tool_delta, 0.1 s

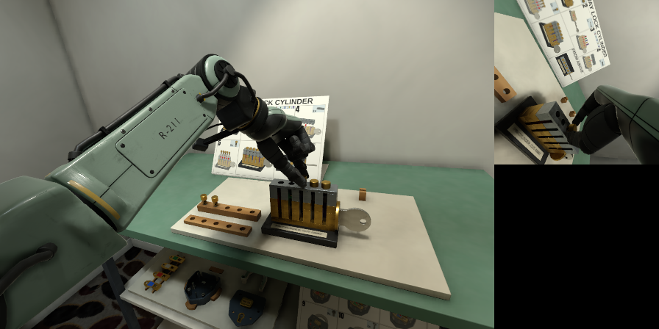R 94 209 445, 50 85 -16, 42 -7 91, 4, tips 19 40 148, 21 72 150, 8 54 76, -14 51 67. Camera 358, -4 36 93, 100 10 0

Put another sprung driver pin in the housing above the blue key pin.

R501500502500500500496t501511497i501491497m500499501r500499501
